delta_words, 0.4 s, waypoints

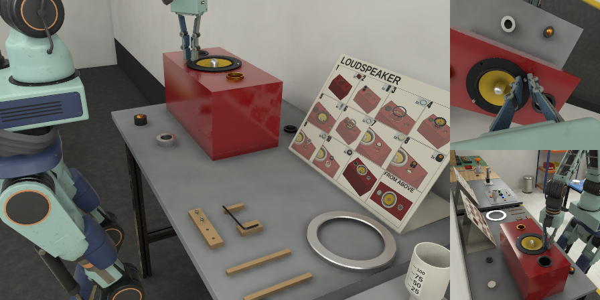R -105 323 1246, 0 100 0, -87 0 49, 16. Base. Camera 549, 0 47 88, 100 0 0

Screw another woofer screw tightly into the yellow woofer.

R right 0 ccw 54 B500500500
